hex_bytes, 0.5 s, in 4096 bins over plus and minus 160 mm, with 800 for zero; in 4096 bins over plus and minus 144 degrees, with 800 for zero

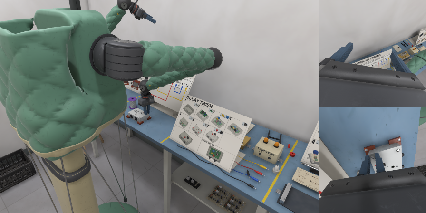R -101 786 1317, 0 100 0, -73 1 -68, 16. L -52 184 1527, 83 51 25, 23 9 -97, 110. Base. Camera 840, 0 49 87, 100 1 0

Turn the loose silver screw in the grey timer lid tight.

7FB7FC803800801860FFF800800800800800800000800800800
